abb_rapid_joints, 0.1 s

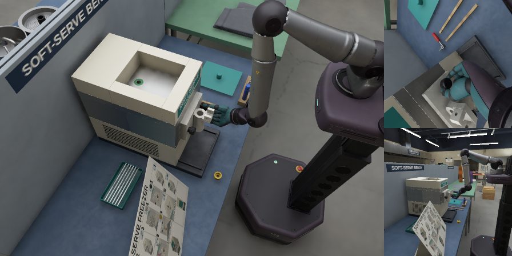R joints -11 73 17 113 -140 68 -36, 536 89 254, 100 -4 -3, -4 -34 -94, 13, tips 15 27 124, 15 66 125, 6 45 70, -10 42 62, -21 41 56. Torso joints 900. Base. Camera 405 802 1188, 14 -53 -83, -95 -31 4
MoveAbsJ [-11.2,73.1,16.9,112.6,-140.3,67.8,-36.4], vmax, fine, tool0;
g_MoveTo 13.5;
Set_thumb [15.1,26.7,124.5];
Set_index [15.5,65.7,125.1];
Set_middle [6.4,44.6,69.7];
Set_ring [-10.2,41.7,62.1];
Set_little [-21.4,40.7,56.1];
Set_torso [900.0];
Set_base [0.0,0.0,0.0];

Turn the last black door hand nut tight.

MoveAbsJ [-11.2,73.1,16.8,112.6,-140.4,67.9,-36.3], vmax, fine, tool0;
g_MoveTo 17.9;
Set_thumb [17.1,22.7,124.5];
Set_index [14.5,71.7,125.1];
Set_middle [6.4,44.6,69.0];
Set_ring [-10.3,41.6,62.2];
Set_little [-21.0,40.8,56.1];
